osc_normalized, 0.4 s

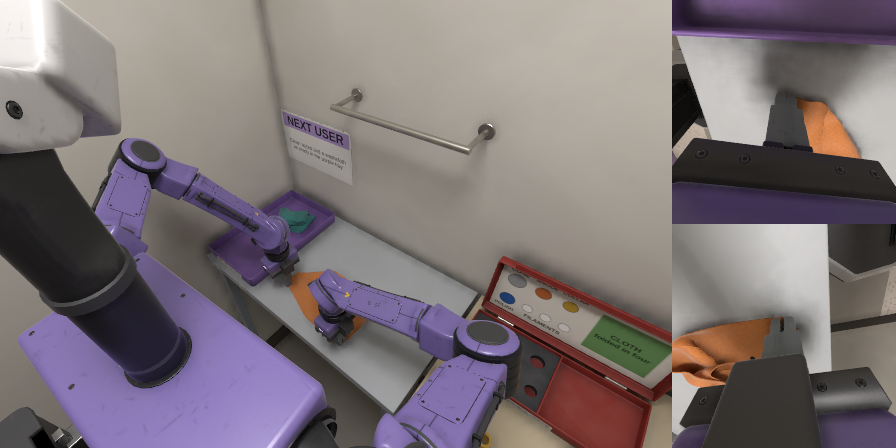R 371 36 816, 2 -1 -100, -99 12 -2, 3. L 434 277 814, 3 -1 -100, 97 -23 3, 0. Base. Camera 34 -278 1638, 56 48 -68, 60 -80 -7

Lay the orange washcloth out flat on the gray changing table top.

[0.002, 0.002, 0.076, 0.012, 0.003, -0.013, 0.90, 0.000, 0.002, 0.114, 0.000, 0.000, 0.000, 0.91, 0.000, 0.000, 0.000]
